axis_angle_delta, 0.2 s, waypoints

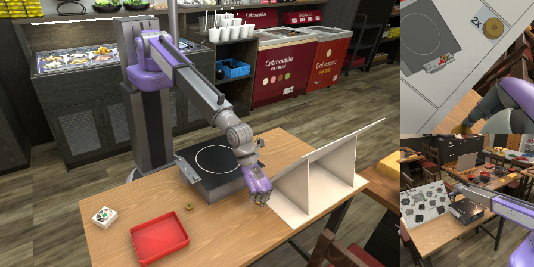R 911 -61 45, -2 0 -100, 100 -5 -2, 5, tips 16 30 122, 15 67 122, 7 32 70, -8 29 64, -17 31 56. Base. Camera 1265 -534 668, -70 47 -54, 56 83 0

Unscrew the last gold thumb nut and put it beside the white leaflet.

position: 0.0 0.0 -2.4; rotation: -0.41 -0.39 -0.83 0.6; gripper: 0.0; thumb: 0.2 1.3 -0.4; index: 0.2 -1.3 -0.3; middle: 0.0 0.0 0.1; ring: 0.0 0.0 -0.1; little: 0.1 0.0 0.0
